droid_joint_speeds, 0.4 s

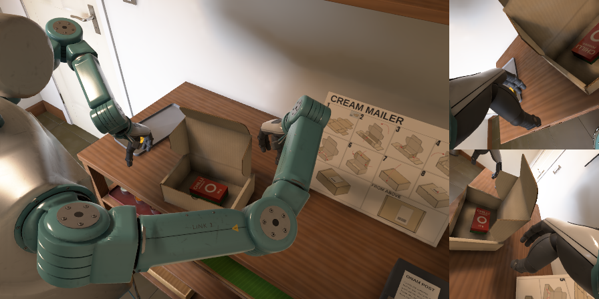R joints 71 30 -51 67 87 -80 -47, 576 -170 193, 0 0 -100, 27 96 0, 45, tips 15 17 124, 21 77 126, 4 77 125. L joints 100 31 -117 135 57 -94 126, 350 160 127, -17 10 -98, -92 -37 12, 71, tips 15 -4 124, 21 -90 125, 4 -90 125. Torso joints 373. Base. Camera 21 -595 847, 49 55 -68, 72 -69 -3

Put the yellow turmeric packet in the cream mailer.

[0.00, 0.00, 0.00, -0.01, 0.00, 0.00, 0.00, 0.54, 0.000, 0.000, 0.000, 0.000, 0.000, 0.000, 0.000, 0.000, 0.000, 0.11, 1.10, -0.22, -0.01, -0.57, 0.82, -1.00, 0.26, 0.000, 0.000, 0.000, 0.000, 0.000, 0.000, 0.000, 0.000, 0.000, 0.000, 0.000, 0.000, 0.000]
